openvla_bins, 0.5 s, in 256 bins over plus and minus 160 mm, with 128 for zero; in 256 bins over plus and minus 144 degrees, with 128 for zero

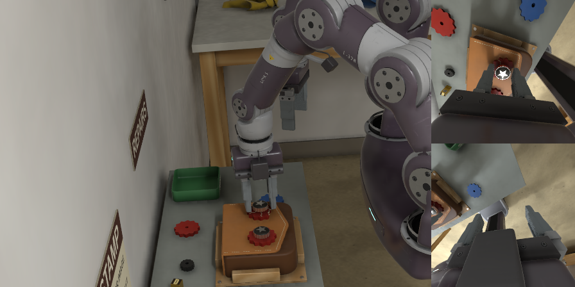R 178 -65 1612, 9 88 46, 35 -46 82, 94. L 90 120 1458, 9 89 45, 99 -12 4, 39. Base. Camera 857, -9 -89 -45

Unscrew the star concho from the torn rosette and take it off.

128 128 128 128 128 128 255 128 128 128 133 179 154 106 128 128 128
